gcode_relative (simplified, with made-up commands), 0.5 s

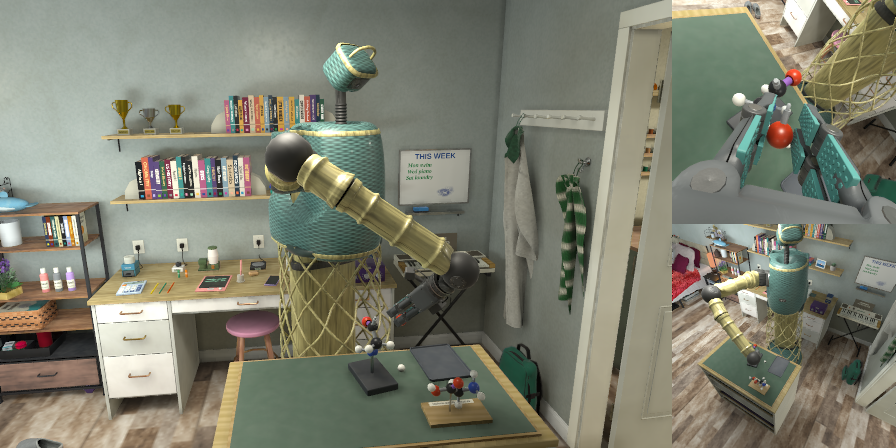R 640 -142 235, -69 -24 -69, -42 90 11, 28. Camera 1572 -811 769, -86 44 -25, 46 89 -1

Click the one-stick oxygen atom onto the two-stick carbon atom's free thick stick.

G91 G1 X-28.3 Y-33.3 Z16.9 A-4.4 B0.9 C-19.6 S0.4
